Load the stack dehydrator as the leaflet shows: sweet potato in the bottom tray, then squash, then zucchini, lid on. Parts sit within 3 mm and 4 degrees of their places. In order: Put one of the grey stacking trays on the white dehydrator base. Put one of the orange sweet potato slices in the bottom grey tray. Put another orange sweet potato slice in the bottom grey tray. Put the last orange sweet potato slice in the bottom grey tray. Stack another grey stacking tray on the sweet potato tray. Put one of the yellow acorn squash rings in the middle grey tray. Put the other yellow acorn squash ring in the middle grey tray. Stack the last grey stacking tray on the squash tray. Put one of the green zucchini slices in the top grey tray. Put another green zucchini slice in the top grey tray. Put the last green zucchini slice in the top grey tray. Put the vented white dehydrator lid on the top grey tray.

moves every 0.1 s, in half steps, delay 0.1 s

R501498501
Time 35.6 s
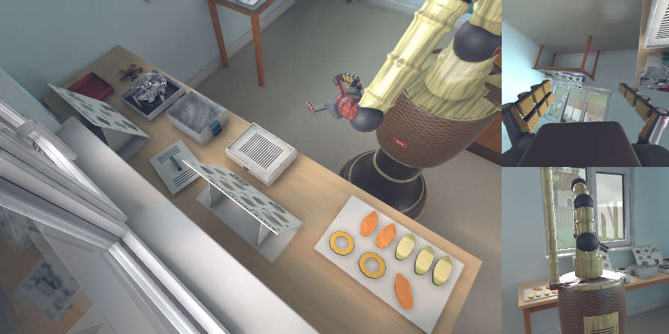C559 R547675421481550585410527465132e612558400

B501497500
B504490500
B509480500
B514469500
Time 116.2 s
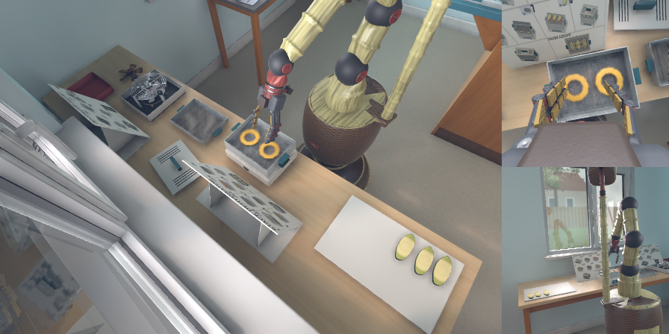C559 R487710412470592475439502579080e585594474

R425490590506552492460
R428494590506548495463
R428500590506546498500
R428506590506546500500
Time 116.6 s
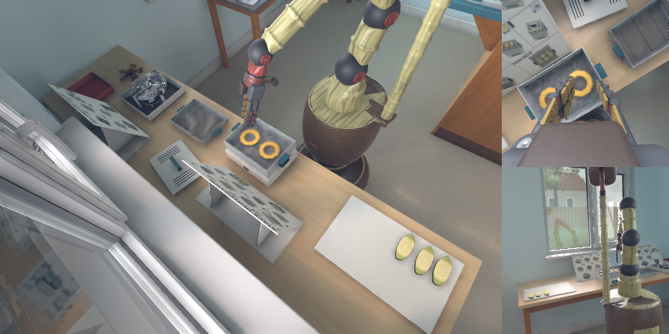C559 R472707429470595488470503595045e578593471

R428512590506546500500
R428516590506544500500
R428520588505544503500
R429524586504546504500
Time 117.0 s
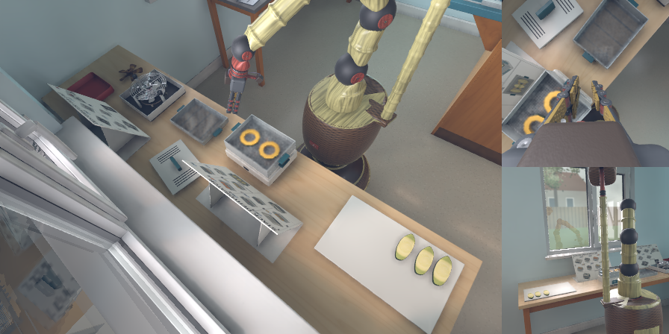C559 R459709445469595498497501600026e567594469

R431530585505548506500
R432538584505548506500
R437548580505550509500
R441556576505552512500
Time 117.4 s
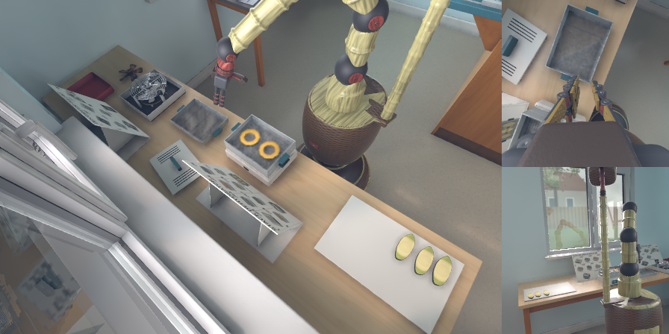C559 R444715462469595511529499596026e553598468

R451568565506546513500
R460576551505538512500
R477570531504524507500
R491554514502510506500
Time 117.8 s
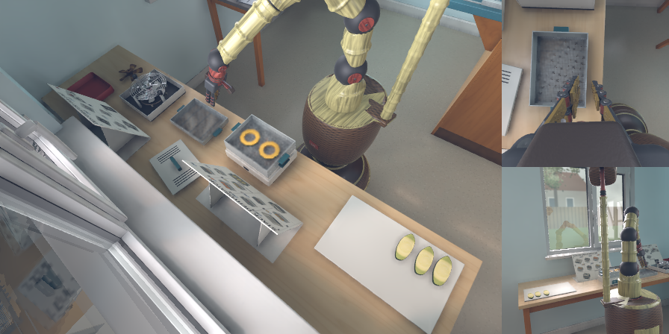C559 R431729478469592524561499579026e537606468

R500528503501502504500
hold
hold
R503498500
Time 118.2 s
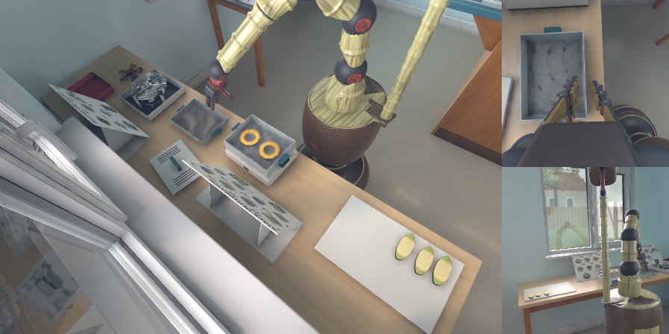C559 R429737479468591527565500576026e533609468

hold
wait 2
R504496499
hold
hold
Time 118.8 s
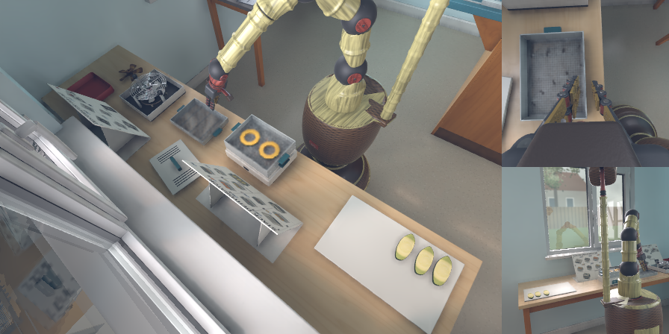C559 R429737479468591527564500577026e533609468

hold
R494514505
R488530511
R491546508
R496544504
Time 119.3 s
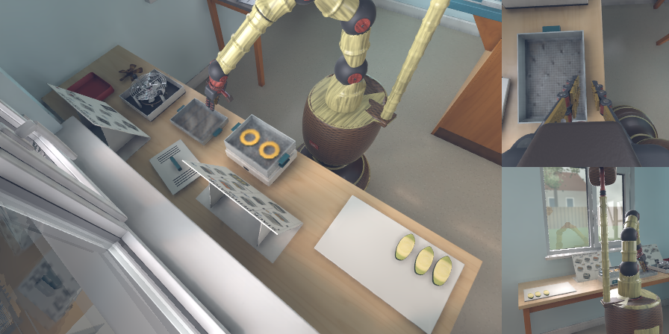C559 R428740480469591527564500576026e530611468

R503540500
R504528499
R504514499
hold
